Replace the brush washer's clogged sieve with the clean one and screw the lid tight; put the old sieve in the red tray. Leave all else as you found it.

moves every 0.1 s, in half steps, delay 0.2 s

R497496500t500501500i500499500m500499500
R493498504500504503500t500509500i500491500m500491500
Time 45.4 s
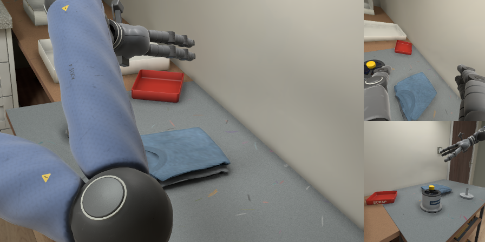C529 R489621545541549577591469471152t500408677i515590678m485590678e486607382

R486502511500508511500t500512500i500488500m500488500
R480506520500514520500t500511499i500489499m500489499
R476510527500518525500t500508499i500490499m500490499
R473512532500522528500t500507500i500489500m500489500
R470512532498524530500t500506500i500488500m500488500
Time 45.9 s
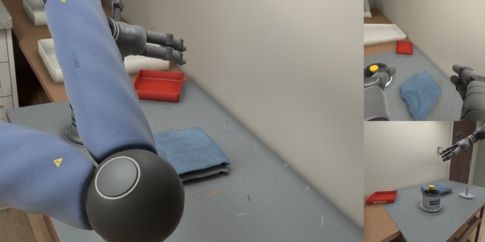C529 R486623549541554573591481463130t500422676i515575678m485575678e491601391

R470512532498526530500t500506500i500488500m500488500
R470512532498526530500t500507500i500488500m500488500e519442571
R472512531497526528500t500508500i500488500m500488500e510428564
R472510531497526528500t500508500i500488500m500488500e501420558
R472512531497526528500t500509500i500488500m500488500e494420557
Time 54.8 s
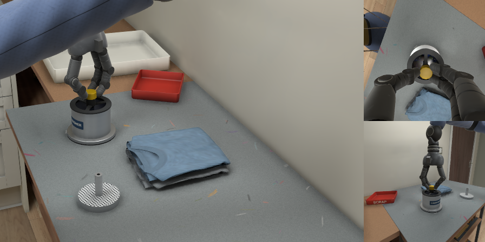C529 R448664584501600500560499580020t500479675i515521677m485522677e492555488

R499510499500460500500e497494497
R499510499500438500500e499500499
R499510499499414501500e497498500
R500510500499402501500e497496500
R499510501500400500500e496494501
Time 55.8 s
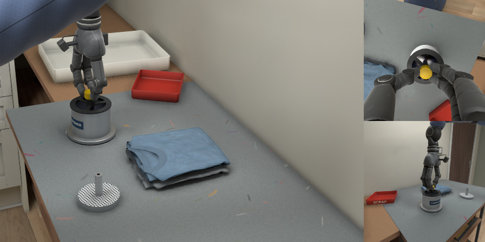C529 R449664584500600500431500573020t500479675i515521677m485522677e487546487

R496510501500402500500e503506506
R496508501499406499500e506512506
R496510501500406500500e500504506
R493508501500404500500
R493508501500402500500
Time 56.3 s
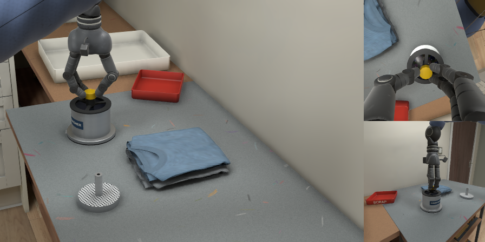C529 R449664585500600500400500493019t500479675i515521677m485522677e486544487

R494508500499400499500e493490507
R494508500499400499500e490486507
R493508499500400500500e490488504
R493508499500400500500e492490503
R494508497500400500500e491490506
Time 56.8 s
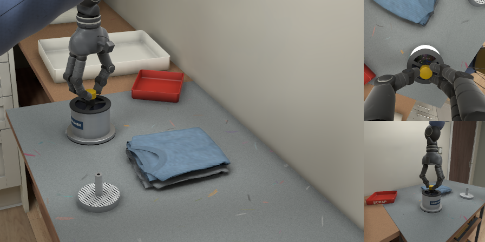C529 R449664585500600500436500423020t500479675i515521677m485522677e483540488

R494508497500400500500e491490506
R494508497500400500500e490490504
R493508496500400500500e490490504
R494508494500400500500e490490504
R494508494500400500500e490488504
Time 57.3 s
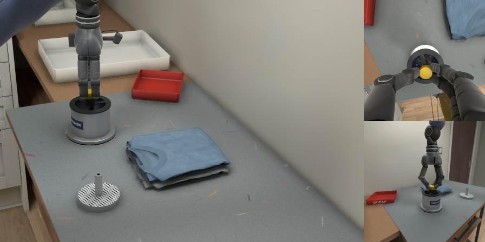C529 R448664586500600500530500405020t500479675i515521677m485522677e478534489

R494508494500400500500e489488503
R497508494500400500500e489490503
R497508494499400501500e490490504
R497508494499400501500e490488504
R497508494500400500500e487488504
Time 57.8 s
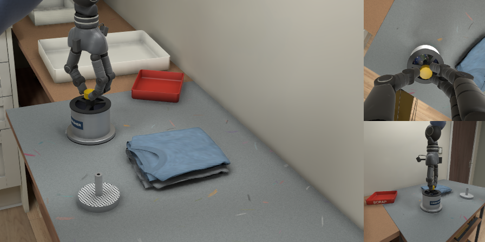C529 R448664585500600500590500457020t500479675i515521677m485522677e475530489

R499506496500402500500e493492501
R499506496500408500500e516518499
R499506496500418500500
R500506497500448500500
R499506499500478500500
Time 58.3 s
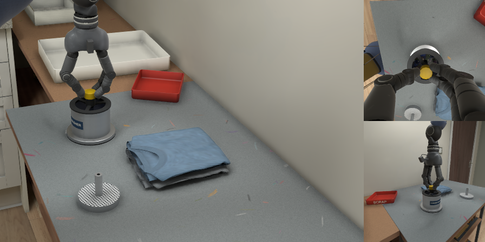C529 R448664584500600500588500547020t500479675i515521677m485522677e473527489

R499506499
hold
Rt500522490i500483494m500483494
R499504499497498500500t500508497i500493498m500493498
R499500499497496500500t500499500i500501500m500501500
R499500499500496500500t500498500i500502500m500502500
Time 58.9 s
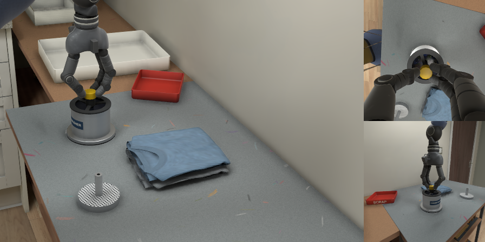C529 R448664584500600501583500555020t500479675i515521677m485522677e473527489

Rt500498500i500503500m500503500
R499498499500522500500t500498500i500503500m500503500
R497498500499552499500t500498500m500503500
R496498501499578499500i500502500m500501500e542550497
R496498504500592500500
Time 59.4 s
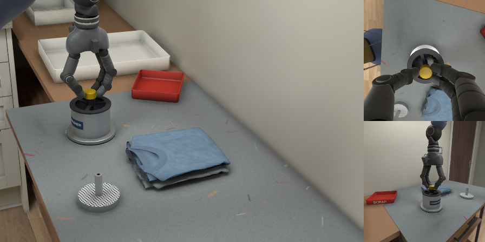C529 R448663584500600500588500547027t500475675i515525677m485526677e474528489

R500498503500598500500
R497494503500598500500t500498500
R494494503500598497500
R497496503500598497500i500501501m500501501e513518501
R499498501500598500500t500498501
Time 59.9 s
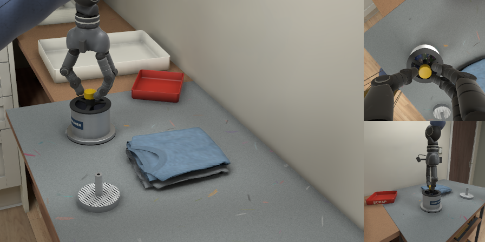C529 R448663585500600500594500465030t500473675i515526677m485526677e481538488

R500500500500598500500t500498501i500502501m500502501e516520499
R500500500500598500500t500498501
R499498501500598500500
R497498500500598500500e511520500
R500498500499596499500e501502501
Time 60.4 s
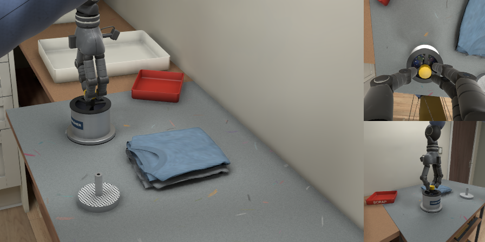C529 R448663585500600500530500405035t500471676i515528678m485528678e485543488

R499496499499594499500e499500501
R497496500500592500500
R499498499500594500500e511518497
R501500499500596500500
R499498499499598499500
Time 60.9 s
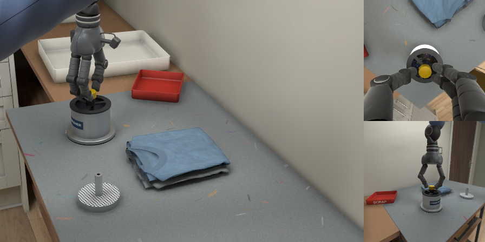C529 R448663585500600500446500416035t500471676i515528678m485528678e486545488

R497498497499598499500e511518500
R497498500499598499500
R499496499501598499500e511518497
R497498497501598499500
R497498497500598500500e511518497
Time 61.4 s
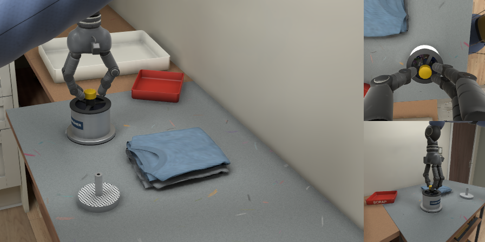C529 R449663585500600500401500490035t500471676i515528678m485528678e489549488

R496498499500598500500
R496496499500598500500e508518500
R494498497500598500500
R494498497500600500500e508516500
R496498499500600500500
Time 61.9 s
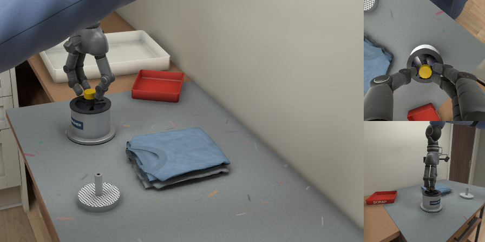C529 R449663584500600500424500565035t500471676i515528678m485528678e491552487

R494498500500598500500e507516501
R494498500500598500500
R494498500500598500500e506514503
R497498500500596500500e490480499
R496498501500590500500e480462497
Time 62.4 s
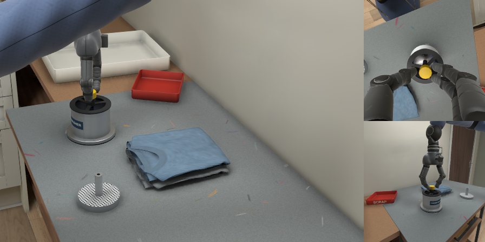C529 R448663584500600500514500599035t500471676i515528678m485528678e493556488

R494496500500564500500
R496496499500528500500
hold
hold
R497496500500498500500t500501500i500499500m500498500
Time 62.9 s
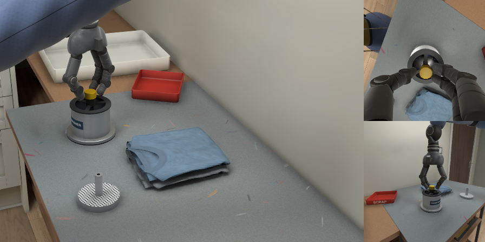C529 R448663584500600500564500577035t500471676i515528678m485528678e490551487

R497494500500496500500t500505500i500495500m500495500
R500494500500494500500
R500496500500492500500t500505500i500495500m500495500
R497498500500484500500t500505500i500495500m500495500
R497500500500474500500t500500501i500501500m500495500
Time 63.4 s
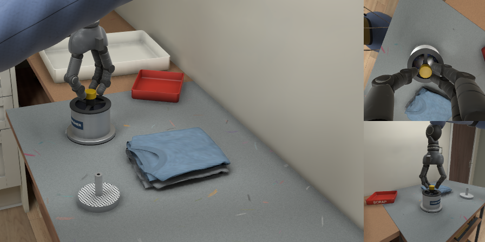C529 R448663584500600500562500578028t500474676i515525678m485525678e490551487

R497500500501466499500t500501500i500499500m500499500e497496500
R499500499501460499500t500504498i500496499m500498499
R499500499499438499500t500509497i500493498m500495498
R499500499500414500500t500510497i500492498m500493498e494490497
R500500500500404500500t500508497
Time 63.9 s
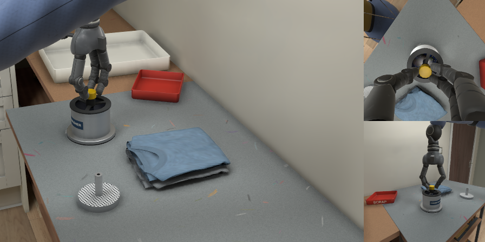C529 R448663584500600500536500593023t500477676i515523678m485522678e489550487

R499500499500402500500t500509497i500493498m500493498e493488499
R500500500500402500500
R500498500500402500500e492488500
R500498500500402500500
R497500500499400499500e490486504
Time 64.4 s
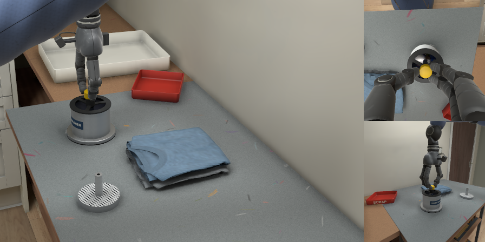C529 R449663584500600500451500587022t500478676i515523678m485521678e487545486

R497500500499400499500
R497498500500402500500e489484503
R497498500500402500500
R497500500500400500500e489484503
R499498501500400500500
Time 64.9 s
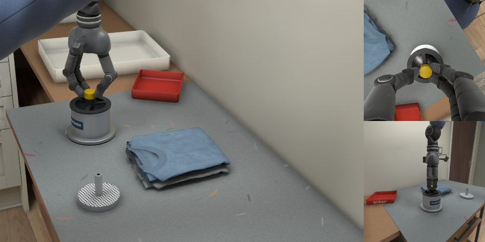C529 R449663585500600500401500515022t500478676i515523678m485521678e484541487

R497498500500402500500
R497500500500402500500e487484504
R496498501500402500500
R496498501500402500500
R497500500500402500500e487484504
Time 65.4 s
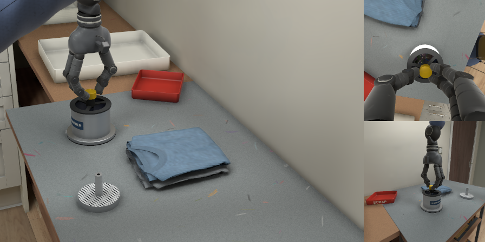C529 R449663585500600500428500431022t500478676i515523678m485521678e480536488

R497498500501400499500
R494498500501402499500e484482504
R494498500500402500500
R497498500500400500500e484482504
R497498500500402500500
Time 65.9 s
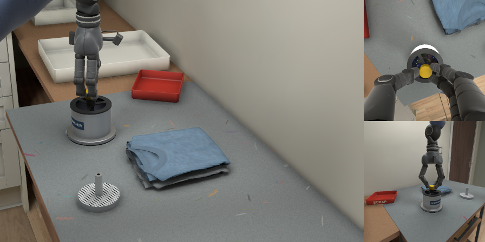C529 R448663585500600500510500400022t500478676i515523678m485521678e476531489

R496498499500402500500e484484501
R496498499500402500500
R496498499501402501500e484482501
R497498500501402501500
R497498500500400500500
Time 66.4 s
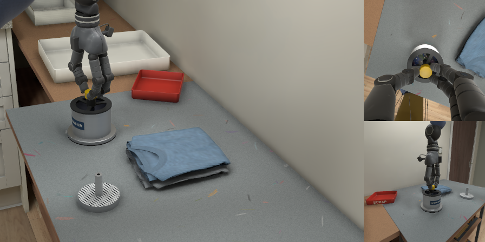C529 R448663585500600500584499446021t500478676i515523678m485521678e471525489

R496498499500400500500e482484504
R496498499500404500500e489490500
R499498499500410500500e528528492
R499498499500422500500e547546490
R499500499500454500500
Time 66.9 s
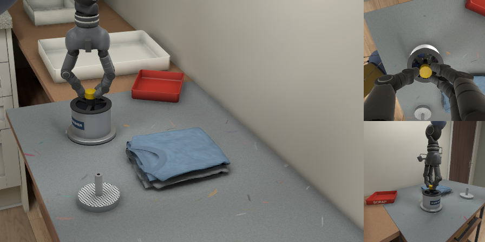C529 R448663584501600500595499532022t500478676i515523678m485521678e469523489

hold
hold
R497498500t500508498
R497498500500498500500t500504499i500497499m500497499
Rt500499500i500501500m500501500
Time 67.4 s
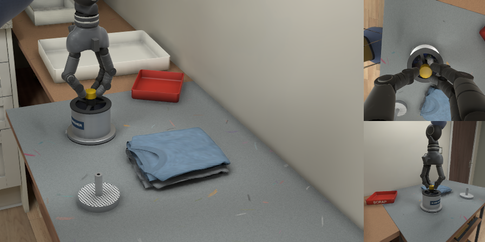C529 R448663584501600500582499558021t500478676i515523678m485521678e472526489

R497498500500506500500t500498500i500502500m500502500
R497498500500516500500t500497500i500503500m500503500
R497498500500534500500t500496500i500504500m500504500
R497498500500554500500t500495500i500505500m500506500
R496498501500574500500i500503500m500504500e538546496
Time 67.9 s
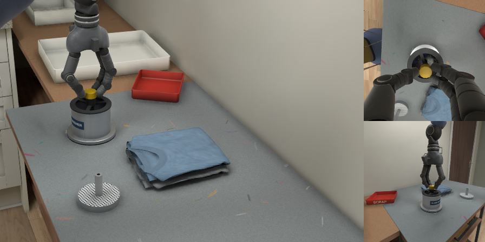C529 R448663584500600500586500552027t500475676i515525678m485524678e473527488

R497498503500590500500i500501500
R500498503500598500500t500499500
R497496503499598499500
R494496503499598499500e516522504
R496498501500598500500
